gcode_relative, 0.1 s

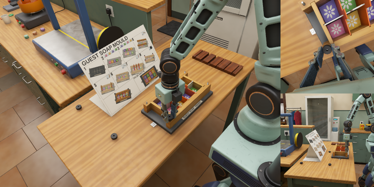R 320 107 94, 0 1 -100, -18 -98 -1, 28. Base. Camera -33 522 774, 56 -44 -70, -69 -72 -10

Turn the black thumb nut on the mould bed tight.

G91 G1 X-0.5 Y-0.1 Z-0.1 A0.1 B0.1 C-12.8 S23.8
